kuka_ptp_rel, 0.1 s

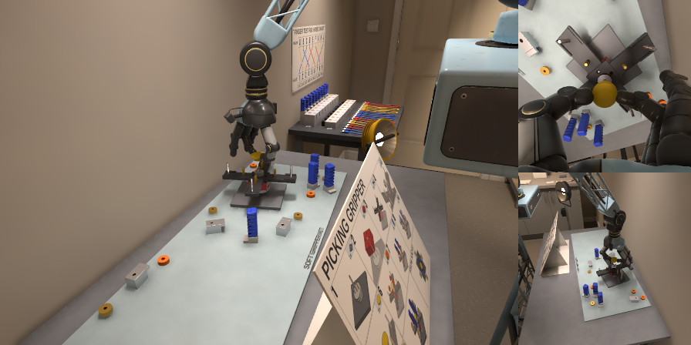R joints 55 61 38 112 -70 35 58, 599 -243 142, 0 1 -100, 89 -45 0, 30, tips 0 -28 157, 30 95 176, 0 26 159, -30 107 171. Torso joints 693. Camera 173 515 505, 44 -79 -43, -88 -47 -4

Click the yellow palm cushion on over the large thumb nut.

PTP_REL {A1 -0.39, A2 0.45, A3 -0.66, A4 -0.15, A5 -0.52, A6 -0.55, A7 0.42}
GRIP(15.4)
